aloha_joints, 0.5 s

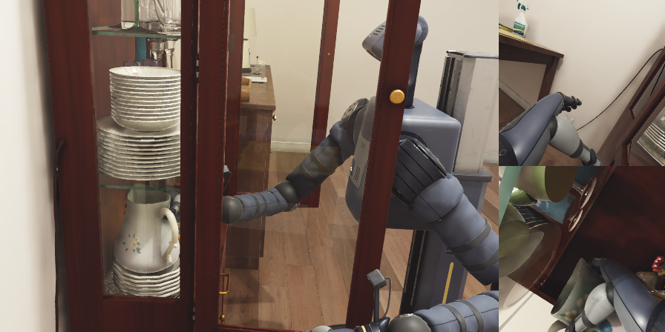R joints 36 10 -58 93 -51 -34 172, 613 113 236, 46 88 15, 88 -47 5, 96, tips 10 -14 122, 25 104 120, 2 99 125, -18 103 119, -37 115 95. L joints -48 6 47 130 91 -32 6, 314 409 115, 74 -50 -45, -63 -75 -20, 96, tips 15 12 123, 21 -106 124, 4 -106 125, -13 -107 122, -28 -104 102. Torso joints 465. Camera 376 1104 673, 1 -95 -31, -100 -3 5
[-0.838, 0.099, 0.818, 2.271, 1.592, -0.560, 0.106, 1.00, 0.015, 0.012, 0.123, 0.021, -0.106, 0.124, 0.004, -0.106, 0.125, -0.013, -0.107, 0.122, -0.028, -0.104, 0.102, 0.624, 0.173, -1.008, 1.620, -0.883, -0.600, 3.006, 1.00, 0.010, -0.014, 0.122, 0.025, 0.104, 0.120, 0.002, 0.099, 0.125, -0.018, 0.103, 0.119, -0.037, 0.115, 0.095, 0.465]

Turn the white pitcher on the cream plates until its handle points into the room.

[-0.840, 0.098, 0.819, 2.272, 1.595, -0.561, 0.103, 1.00, 0.015, 0.012, 0.123, 0.021, -0.106, 0.124, 0.004, -0.106, 0.125, -0.013, -0.107, 0.122, -0.028, -0.104, 0.102, 0.695, 0.263, -0.948, 1.516, -0.726, -0.099, 3.033, 0.89, 0.005, 0.024, 0.125, 0.027, 0.098, 0.122, 0.003, 0.093, 0.125, -0.017, 0.087, 0.120, -0.036, 0.112, 0.096, 0.465]
